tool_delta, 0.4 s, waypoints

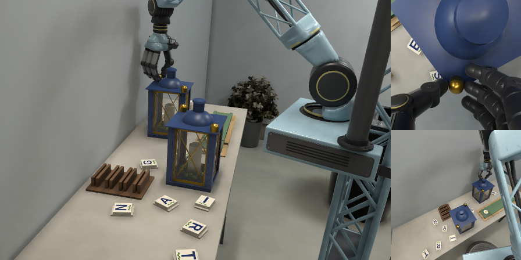R -128 416 1614, 0 100 0, -70 0 -71, 25, tips 0 -24 176, 30 23 178, 0 24 178, -30 21 178. Camera 651, 3 38 92, 100 -7 0

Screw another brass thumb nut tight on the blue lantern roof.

R500500500500500504482t500513495i500493498m500492498r500494498
